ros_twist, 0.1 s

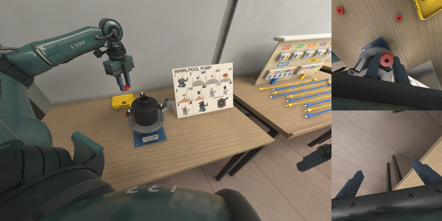R 383 -279 205, 0 0 -100, 0 100 0, 110. L 411 417 257, 0 2 -100, 100 1 0, 28. Base. Head 29 41. Camera 103 40 507, 66 36 -66, 48 -88 0

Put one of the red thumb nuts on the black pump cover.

right_twist: {linear: {x: 0.000, y: 0.000, z: 0.000}, angular: {x: 0.00, y: 0.00, z: 0.00}}
right_gripper: {position: 0.110}
left_twist: {linear: {x: 0.009, y: -0.272, z: 0.060}, angular: {x: -0.01, y: 0.01, z: 0.27}}
left_gripper: {position: 0.016}
cmd_vel: {linear: {x: 0.000, y: 0.000}, angular: {z: 0.00}}
head: {pan: 0.00, tilt: 0.00}
